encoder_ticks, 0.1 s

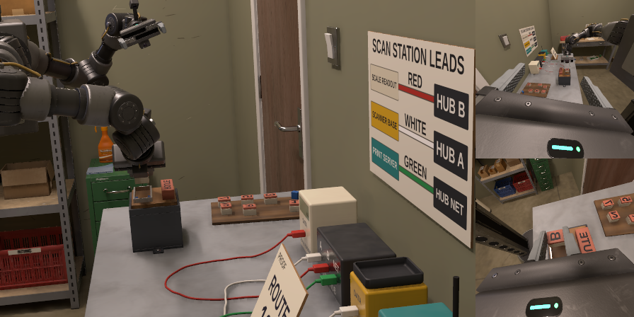R joints 107 98 -123 117 -46 39 -141, 339 -393 160, 15 82 -56, 98 -19 0, 31. L joints 59 38 -24 116 -58 28 -116, 465 94 432, -7 -99 -9, -95 9 -30, 110. Torso joints 815. Base. Camera 72 -1983 559, 29 93 -23, 95 -31 -6
3270,3162,653,3382,1530,2488,445,31,2714,2486,1780,3368,1384,2372,731,110,815,0,0,2048

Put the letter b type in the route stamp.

3257,3153,633,3378,1559,2479,440,0,2714,2486,1780,3367,1384,2372,731,110,815,0,0,2048
